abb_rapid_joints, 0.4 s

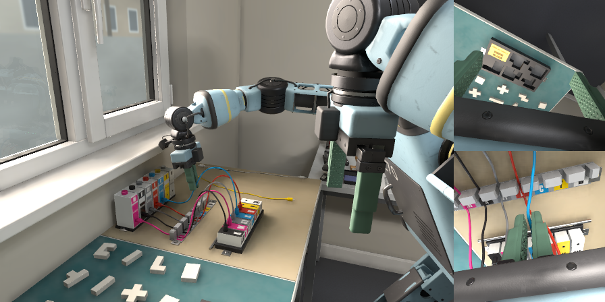R joints 122 18 -108 54 -69 87 47, 620 -178 112, -19 3 -98, -25 -97 1, 8. L joints 155 76 -91 126 -60 112 -124, 330 349 340, 1 0 -100, 0 100 0, 110. Torso joints 397. Base. Camera 453 742 526, 7 -95 -31, -100 -8 1
T_ROB_R: MoveAbsJ [122.1,18.1,-107.9,53.7,-69.0,87.5,47.1], vmax, fine, tool0;
T_ROB_R: g_MoveTo 7.7;
T_ROB_L: MoveAbsJ [155.4,75.6,-90.7,125.9,-60.0,112.3,-123.5], vmax, fine, tool0;
T_ROB_L: g_MoveTo 110.0;
Set_torso [397.1];
Set_base [0.0,0.0,0.0];

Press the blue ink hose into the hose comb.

T_ROB_R: MoveAbsJ [121.7,19.4,-108.0,55.5,-69.1,86.6,48.5], vmax, fine, tool0;
T_ROB_R: g_MoveTo 0.5;
T_ROB_L: MoveAbsJ [155.4,75.6,-90.7,126.0,-60.0,112.3,-123.4], vmax, fine, tool0;
Set_base [0.2,-0.1,0.0];
